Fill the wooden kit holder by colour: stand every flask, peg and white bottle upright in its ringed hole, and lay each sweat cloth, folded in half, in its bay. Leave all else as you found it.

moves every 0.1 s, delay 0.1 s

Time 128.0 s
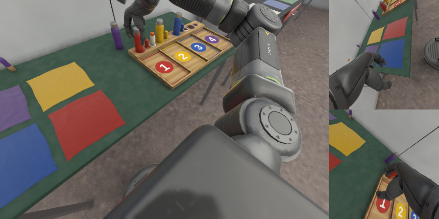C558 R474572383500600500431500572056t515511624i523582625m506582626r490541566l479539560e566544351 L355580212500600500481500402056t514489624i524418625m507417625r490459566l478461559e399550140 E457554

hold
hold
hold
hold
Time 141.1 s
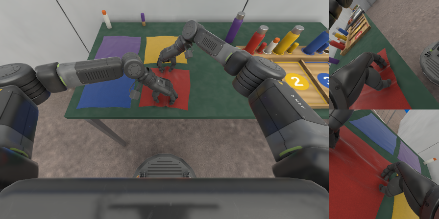C562 R502626377500600500400500508023t515531623i523573625m506566624r490540559l479540554e564571312 L497626328501600500400501508048t515484624i524420625m506421625r490460565l479461559e402568305 E500557

Rr499501501l500500501
Rt500498501r500500502l500500502 Lt501504500i500497500
Rr500500503l500499503 Li500499500
Rr500500503 Li500501500
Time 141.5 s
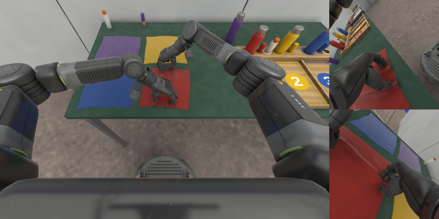C562 R502626377500600500400500508025t515529624i523573625m506565625r490541560l478540555e564571312 L497626328500600500400500508054t515487624i524416625m506420625r490460566l479461560e402568305 E500557

Rl501499502
Rr500500502 Li500502500
Rl500500501 Lt500501500
R501498499l500500501 L500498499i499503500
R501497499500500501500r500500501 L500497499
R500495499 L500495500500500499500t500499500i499503500
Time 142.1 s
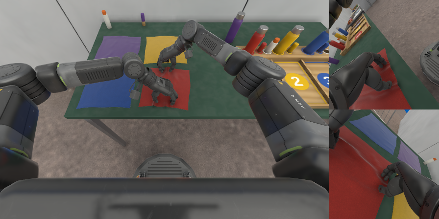C562 R502626377500600500400500508025t515529624i523572625m506565625r490541563l479539557e564571312 L498626327500600500400500508054t515488624i524417625m506420625r490460566l479461560e402568305 E500557

R500493499 L501493500i500501500
R500492499501500501500t500493500m500507500r500500502l500500502 L500493499500500498500
R501493499501500502500t500488500i501505500m500512500 L500493499t500499500
R501495499t500486500i501508500m500514500 L500495499
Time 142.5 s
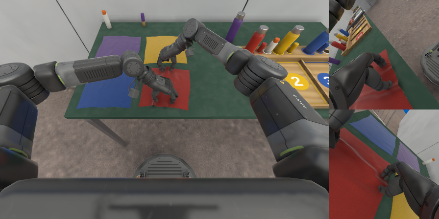C562 R502624377499600500400499508027t515527624i523572625m506566625r490541564l479539558e565570312 L498624328502600500400502508053t515488624i524420625m506420625r490460566l479461560e401567304 E500557

L501496499
R500498499i500504500
hold
hold
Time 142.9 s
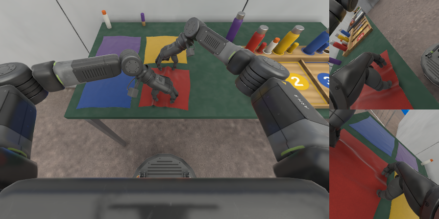C562 R502623377497600501400497508051t515514624i524580625m506580625r490541566l478539560e566570312 L498623327503600500400503508052t515487624i524420625m506420625r490460566l479461560e401567304 E500557

hold
R501499498500501501500t500506500i500496500m500496500 L499499500t500495500i500504500m500504500
R502499498500502501500i500495500m500495500 L497499500500501499500i500505500m500505500
R504500499500503501500t500506500i500495500 L496500500500502499500t500495500i500505500
R503501499500503500500t500504500i500495500m500496500 L496500500500503499500t500496500i500505500m500505500
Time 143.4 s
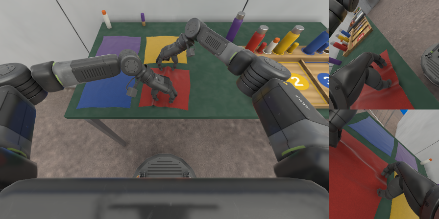C562 R502623377496600501401496510043t515518624i524576625m506576625r490541566l478539560e567570312 L497623328503600500400503509045t515483624i524424625m506424625r490460566l479461560e400567304 E500557

R503503499500502500500t500504500i500495500m500496500 L496502500t500496500i500505500m500505500
R501503499t500501500i500499500m500499500 L497503499500501500500t500496500
R501503499t501510498i499495499m500495499r500500499l501500498 L499504499500501500500t500499500i500501500m501500500
R500503498t500501500i500499500m500499500r500499500l501500500 L500504499t500493499i500504499m500503499r500500499l500500499
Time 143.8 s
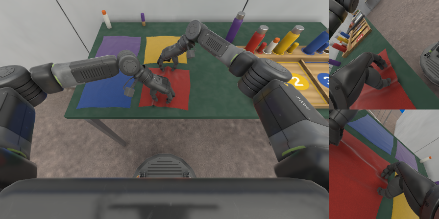C562 R503624377496600501401496512036t515522624i524572625m506573625r490541566l478539560e568571311 L495624328504600500401504512035t515479624i524429625m506429625r490460566l479461560e399568303 E500557

R501503498t501510498i499494499m500495499r500500499l500500499 L500505499t500499500i500501500m500501500r500500501
R501503499t500497501i500501501m500500501r500500501l500500501 L500505499t500495499i500503499m500503499r499500500
R500503499 L501503499t500502501i500498501m500499501r500500501
Rt499494501 L501502499l501500501
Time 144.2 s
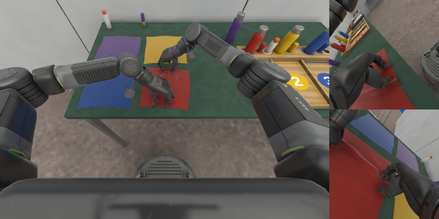C562 R503626377496600501401496512026t516528623i523569625m506570625r490540566l479539559e568572311 L495626328504600500401504512030t515476624i524431625m506430624r490460566l478461559e400570303 E500557

R501502499t499495501m500501500
Rt499494501 L500503500
Lt499502500
Rt499493501 Lt499502500
Rt500498501i500496500m500497500 Lt499498500i500505500m500503500
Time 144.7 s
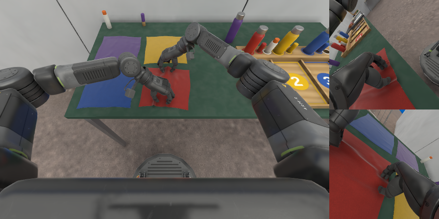C562 R503626378496600501401496512030t515526624i523570626m506571625r490541566l479539560e568572311 L495626329504600500401504512032t516476624i524429626m506429626r490460566l479461560e400570303 E500557

Rt500502501i500494500m500495500 Lt499496500i500507499m500506499
Ri500494500 Li500507499
Rt500503500i500494499m500495500 Lt499496500i500506500m500505500
Rt499504500i500494500m500495500 Lt499495500i500504500m500504500
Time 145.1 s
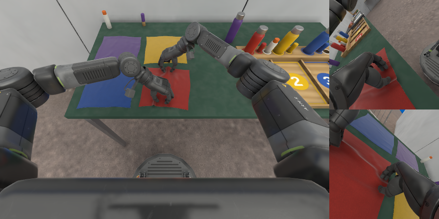C562 R503626378496600501401496512023t516528624i523565626m506566625r490541566l479539560e568572312 L495626329504600500401504512025t516475624i524436625m506435625r490460566l479461560e400570304 E500557

Rt499504500i500494500m500495500 Lt499500500i500504500m500504500
Rm500495500 Li500506500m500505500
R500503499t499505500i500494500m500495500 Lm500504500
Rt499506500i500494500m500495500 Li500505500m500504500
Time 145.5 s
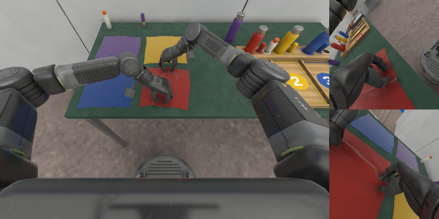C562 R503626378497600501401496512015t516529625i523558626m506560625r490541566l479539560e568572312 L495626329504600500401504512020t516476625i524442626m506440625r490460566l479461560e400570304 E500557

Rt499502500i500494500m500495500 Li500506500m500505500
Rt499501499i500493499m500495500 Li500506500
Ri500493499m500495500 Li500506499m500505500
Rm500495500 Li500506498m500505500
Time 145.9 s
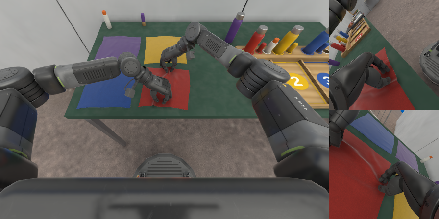C562 R503626378497600501401497512008t516529625i524551626m506554625r490541566l479539560e568572312 L495626329504600500401504512014t516476624i524448626m506445625r490460566l479461560e400570304 E500557

Rm500495500 Lm500505500
Rm500495500 Lm500505500
Rt500514496i499496498m500496497r500500499l500500499 Lt499497500i500499501m500501500
Rt502526492i497491496m499491494r500500497l500500497 Lt500485497i498503499m499505497r500500498l500500498
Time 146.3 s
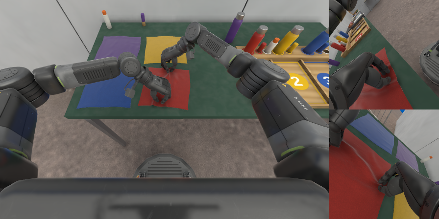C562 R503626378497600501401496512003t516529625i523545624m506548626r490541566l479539560e568572312 L495626329504600500401504512009t516475624i524453624m506451625r490460566l479461560e400570304 E500557

Rt503534486i495488494m498488492l501500497 Lt499494500i500499501m500502500r499500500l500500499
Rr500500497 Lt499491499i499501500m500502500
Rt503531487i495490495r500500497l501501497 Lt500482495i498505498m500505497r500499499l500500499
Rt503531487 Lt499494499i499500500m501500500r500500501l500500501
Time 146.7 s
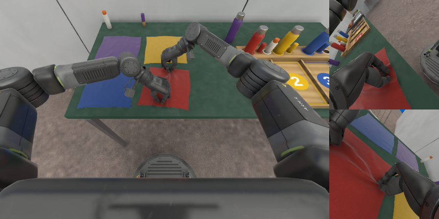C562 R503626378497600501401496512000t516533624i523543623m506544622r490540563l479539557e568572311 L495626329504600500401504512004t516472625i523452625m506453625r490460566l479461559e400569303 E500557

Rt503532487m498491495r500500497 Lt500484496i499504499m499505498r500500499l500500499
Rt503532486r500500497l500500498 Lt502477492i498508496m499508496r500500497l500500498
Ri495489494m498490494l500500498 Lt503471488i496512494m498512493r500500497l501500497
Rr500501497l500500498 Lt503473488r500500497l501499497
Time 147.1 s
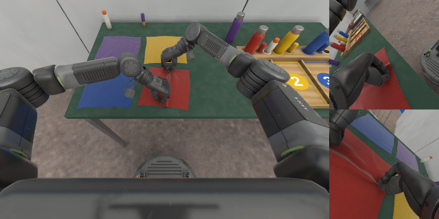C562 R503626378496600501401496512000t516534624i523544624m506544623r491540559l479540554e568572311 L495626329504600500401504512000t516463623i524456624m505458623r490460564l478461557e400570303 E500557

Rl500501498 Lt503475488r500500497l501499498
Rr499501498 Lt503476489l501499498
Rr499501499 Lr500500497l500500498
Rl500501499 Ll500500498
Rr500502499 Lt503476489r500499497l500500498
L501500498l500499498
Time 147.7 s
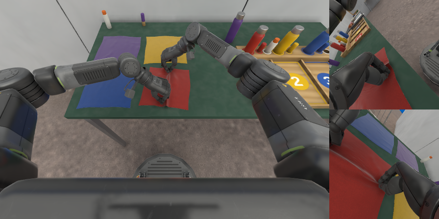C562 R503626378496600501401496512000t516535624i524545624m506544623r490542557l479541551e568572311 L495627329504600500401504512000t516459622i525455624m505461621r490460559l479460554e400570303 E500557

R500501498 L501499498r500499498
R500499498 L501497498r500499498l500499499
R500497498 L501494499l500499499
R500494499 L500492499r499499499
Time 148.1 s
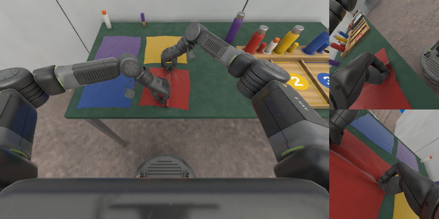C562 R503626377496600501401496512000t516535624i524546624m506544623r490543556l478542551e568572311 L495626328504600499401504512000t516458622i525455624m505460621r490459557l478459552e400570303 E500557

R500492499m498490494 L500491499r499498499
R500491499 L500491499
R501491499 L500492499i494511495m499505496
R501491499m498490494 L500492499i494509495m500503496
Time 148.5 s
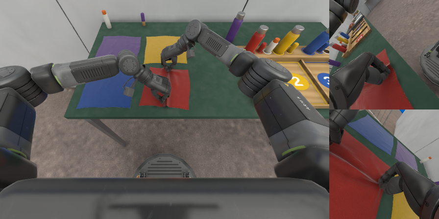C562 R503623377496600501401496512000t517537624i524546624m506544623r490543556l478542551e569571311 L495623328504600500401504512000t516458622i525455624m505461621r490457556l478458551e399568303 E500557

R500493499t502529487 L500493500
R500494499 L501494500t503480490m500502497l500500499
Lt502489495i503510496m500499500r500499498l500499498
Lt501498498i506506498m500495502
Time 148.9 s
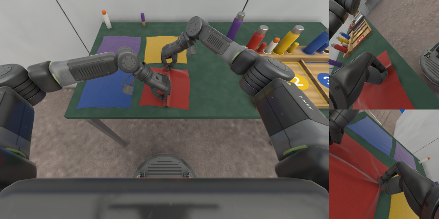C562 R503620377496600501401496512000t517538624i524547625m506543623r490543556l478542551e569570311 L495620328504600500401504512000t515456622i517448625m505459620r490457556l478458550e399567303 E500557

L500499499t500506501i506501500m501492505r500499498l500499499
Lm500492504r500501502l501501502
Lr500502504l501502504
Lr500502505l501502504
